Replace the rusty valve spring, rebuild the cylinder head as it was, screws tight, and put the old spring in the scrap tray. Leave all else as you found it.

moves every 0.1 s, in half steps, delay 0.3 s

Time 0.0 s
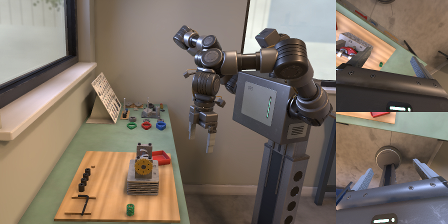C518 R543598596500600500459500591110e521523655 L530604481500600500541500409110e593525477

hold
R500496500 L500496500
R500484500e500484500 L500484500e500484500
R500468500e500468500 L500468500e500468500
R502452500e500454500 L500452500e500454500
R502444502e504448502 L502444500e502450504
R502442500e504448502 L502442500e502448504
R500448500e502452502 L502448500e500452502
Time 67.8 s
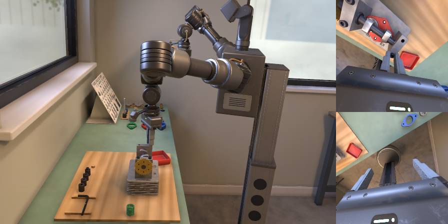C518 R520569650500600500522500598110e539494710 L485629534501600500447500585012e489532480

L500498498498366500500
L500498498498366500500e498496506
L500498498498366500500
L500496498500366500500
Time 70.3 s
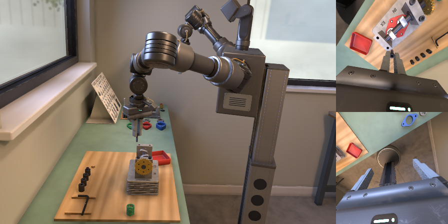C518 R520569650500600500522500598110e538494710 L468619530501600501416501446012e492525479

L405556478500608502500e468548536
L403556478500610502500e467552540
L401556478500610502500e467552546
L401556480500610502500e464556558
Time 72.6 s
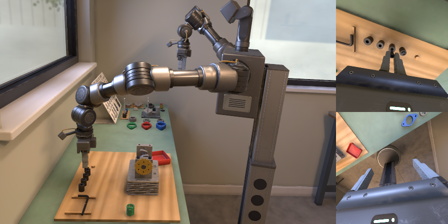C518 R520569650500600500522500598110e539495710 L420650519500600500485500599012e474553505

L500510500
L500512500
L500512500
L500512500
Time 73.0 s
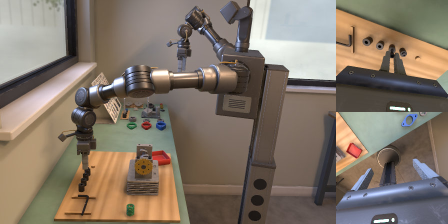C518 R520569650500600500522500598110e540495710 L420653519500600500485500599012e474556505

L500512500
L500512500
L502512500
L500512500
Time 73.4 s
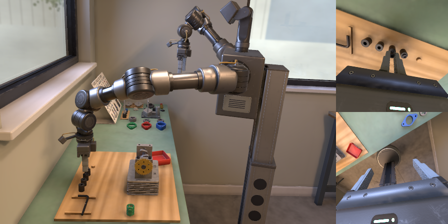C518 R520569650500600500522500598110e539495710 L420655519500600500485500599012e474558506

L500512500
L500512500
L502510500
hold
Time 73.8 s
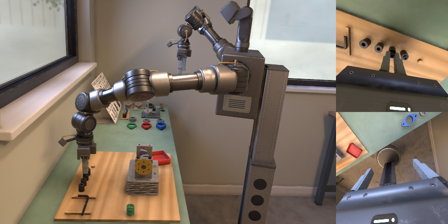C518 R520569650500600500522500598110e539495710 L420657519500600500485500599012e474559507

hold
hold
L500498500500500500510
L500498500500500500509
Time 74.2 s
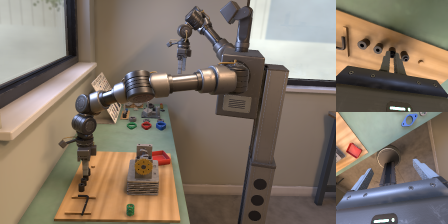C518 R520569650500600500522500598110e539495710 L420659519500600500485500599012e474561507

hold
L500500500
L500498500
L500488500
L504474500500506500500
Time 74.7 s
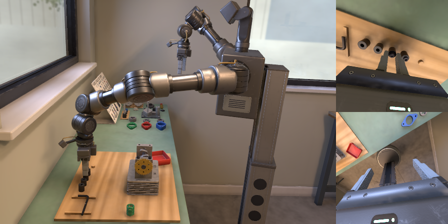C518 R520569650500600500522500598110e539495710 L420659519500600500485500599021e474561507

L518458495500532500500
L541446489500562500500
L566436478500588500500e532436406
L584434473500598500500e545434401
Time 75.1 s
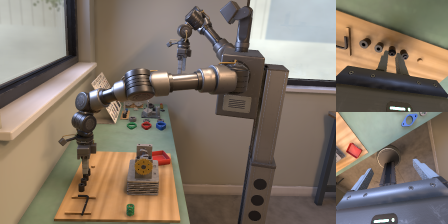C518 R520569650500600500522500598110e539495710 L420656519500600500488500599021e474559506

L594434470502604500500e555446395
L598438470500606498500e558454406
L596438470500606498500
L596438472500606498500
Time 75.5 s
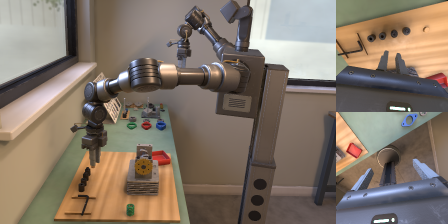C518 R520569650500600500522500598110e539495710 L433644515499600500544501590021e480547491

L596436472500606498500
L598438470500608498500
L600448468500606498500
L598460468500602498500e570488438
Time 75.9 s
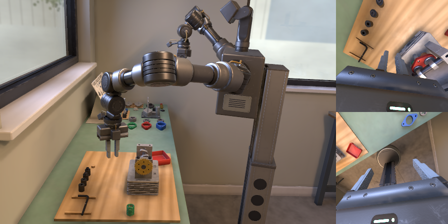C518 R520569650500600500522500598110e539495710 L452632509499600500592500539021e492539474

L578486477500586498500
L553510485498568498500
L527524492498542498500
L508520497
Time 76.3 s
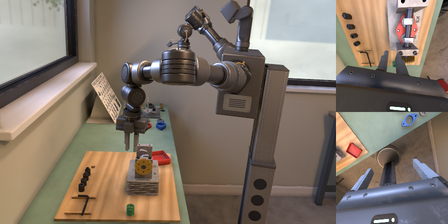C518 R520569650500600500522500598110e539495710 L470622504499600500596501471021e506535460

L500510500
hold
hold
hold
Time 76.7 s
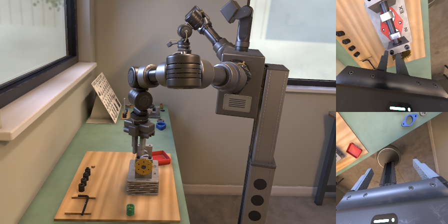C518 R520569650500600500522500598110e539495710 L475626502500600500586500448021e510537457

hold
hold
hold
L500506500500534500500
L500510500500564500500
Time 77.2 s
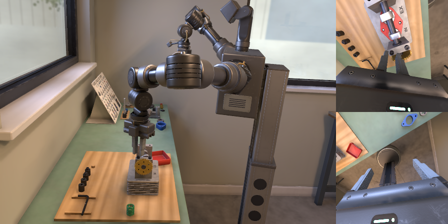C518 R520569650500600500522500598110e539495710 L475626502500600500586500449021e509537457

L500512500500558500500
L500510500
L500508500
L500506500500500500479
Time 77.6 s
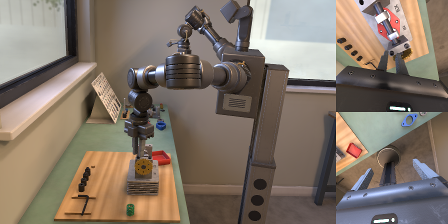C518 R520569650500600500522500598110e539495710 L475627502500600500574500433021e509537457

hold
hold
hold
hold
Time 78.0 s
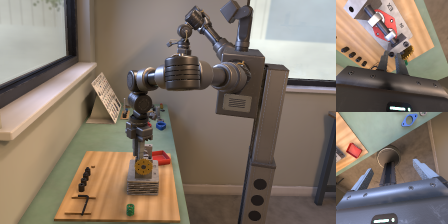C518 R520569650500600500522500598110e539495710 L475629502500600500566500424021e509538457

hold
L502500500500450500500e502494498
L502500500500400500500
L502498500500370500500
L502498500500366500500
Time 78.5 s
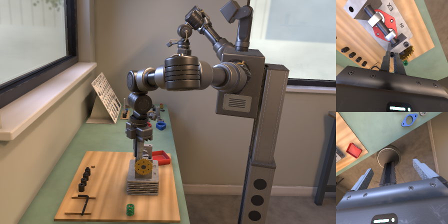C518 R520569650500600500522500598110e539495710 L475629502500600500567500425012e509538457

L500498500500366500500e500500500
L500498500500366500500
L500498500500366500500
L500498500500366500500e502500498
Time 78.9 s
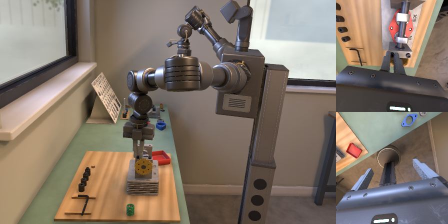C518 R520569650500600500522500598110e539495710 L475629502500600500600500500011e509539457

L500498500500364500500
L500498500500366500500
L500498500500368500500
L500498500500366500500e500500500
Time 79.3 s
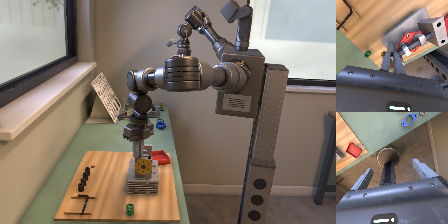C518 R520569650500600500522500598110e539495710 L475629503500600500563500578011e509539457

L500498500500366500500
L500498500500366500500
L500498500500366500500e500500500
L500498500500364500500
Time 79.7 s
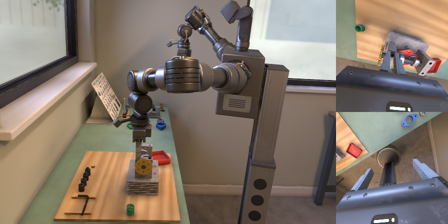C518 R520569650500600500522500598110e539495710 L475629503500600500479500598011e509540457

L500498500500366500500
L500498500500368500500e500502500
L500498498500366500500
L500498498500366500500
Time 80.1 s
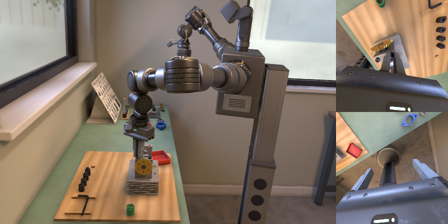C518 R520569650500600500522500598110e539495710 L475629503500600500411500545011e509540457

L500498498500366500500e502498498
L500498500500366500500
L500498500500366500500
L502498500500366500500
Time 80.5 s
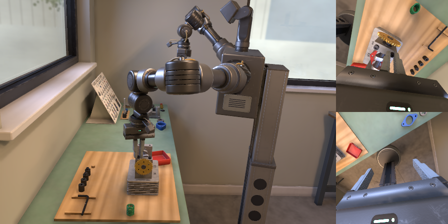C518 R520569650500600500522500598110e539495710 L475629503500600500409500459011e509541457

L502498500500366500500e500500500
L502498500500374500500
L502498500500416500500
L502498500500462500500
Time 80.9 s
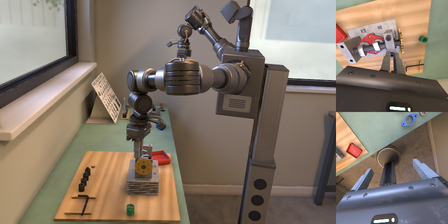C518 R520569650500600500522500598110e539495710 L475628503500600500475500403011e509541457

hold
hold
hold
L500498500500550500510
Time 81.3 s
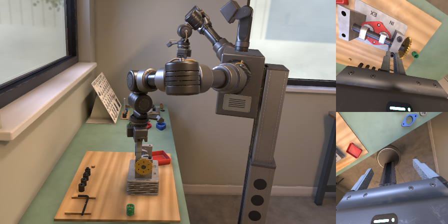C518 R520569650500600500522500598110e539495710 L475628503500600500524500403011e509541456

L500498500500600500500e500496500
L500498500500632500500
L502500500500634500500
L500502500500634500500e502496498
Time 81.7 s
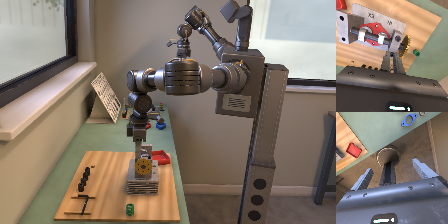C518 R520569650500600500522500598110e539495710 L475628503500600500505500400015e509541456

L500500500500634500500
L500500500500636500500
L502500500500636500500e500496500
L502500500500634500500
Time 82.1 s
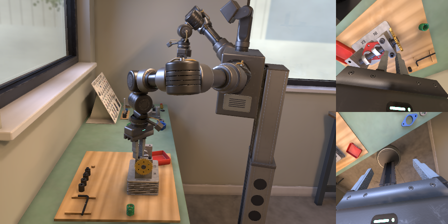C518 R520570650500600500522500598110e539495710 L475629502500600500426500433021e509541456

L500498500500636500500
L500500500500634500500e500496500
L500500500500634502500
L500500500500634502500
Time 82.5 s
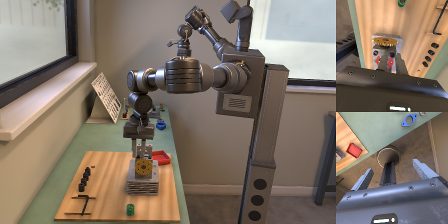C518 R520569650500600500522500598110e539495710 L475628502500600500401500517021e509540456

L500500500500634500500e498496502
L500500500500634500500
L500500502500634500500
L500500500500634500500e498496504
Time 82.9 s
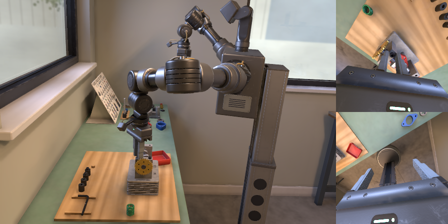C518 R520569650500600500522500598110e539495710 L475629502500600500452500588021e509540456

L500500500500634500500
L500498500500636502500
L502500500500634502500e502496500
L500500500500636500500
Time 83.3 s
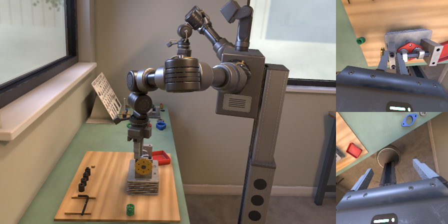C518 R520570650500600500522500598110e539495710 L475629502500600500538500592021e509539457

L500500500500634500500
L500500502500634500500e500494500
L500500500500616500479
L500498500500536500500
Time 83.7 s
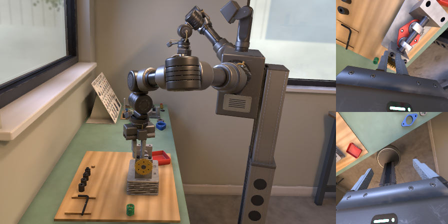C518 R520569650500600500522500598110e539495710 L475629502500600500596500527021e509538457

L500500500500442500500
L500500500500382500500
L500500500500366500500e500498500
L500500500500366500500
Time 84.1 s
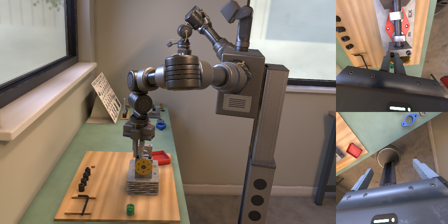C518 R520569650500600500522500598110e539495710 L475629502500600500597500477011e509538457

L500500500500366500500
L500500500500366500500
L500500500500364500500e498502502
L500500500500364500500
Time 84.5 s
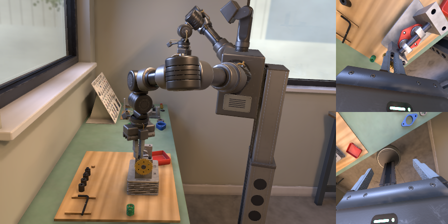C518 R520569650500600500522500598110e539495710 L475629502500600500580500560011e509538457

L500500500500366500500
L500500500500366500500e502502496
L500500500500366500500
L500500500500364500500
